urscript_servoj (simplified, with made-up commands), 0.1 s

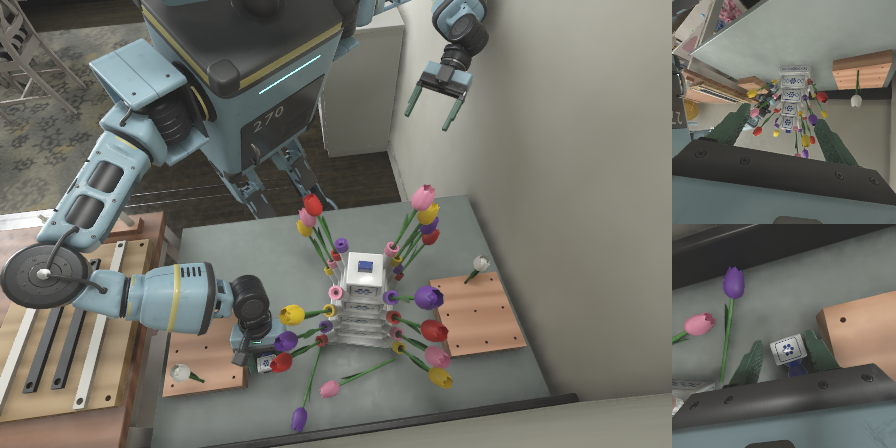R joints 103 67 -118 114 -143 65 110, 449 -420 49, 36 -31 -88, -65 -76 1, 57. L joints 103 88 -84 131 129 -47 -56, 372 228 307, 14 -81 -57, 99 17 1, 90. Torso joints 433. Base. Camera 666 -377 853, -39 36 -85, 72 69 -3
right: servoj([1.7910, 1.1670, -2.0531, 1.9938, -2.5040, 1.1344, 1.9225])
right: rq_move(123)
left: servoj([1.8028, 1.5327, -1.4592, 2.2840, 2.2558, -0.8199, -0.9746])
left: rq_move(47)
set_torso([0.433])
set_base([0.000, 0.000, 0.0000])

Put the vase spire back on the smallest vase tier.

right: servoj([1.7692, 1.1640, -2.0832, 2.0093, -2.6183, 1.1250, 1.9582])
set_base([0.000, 0.000, -0.0001])
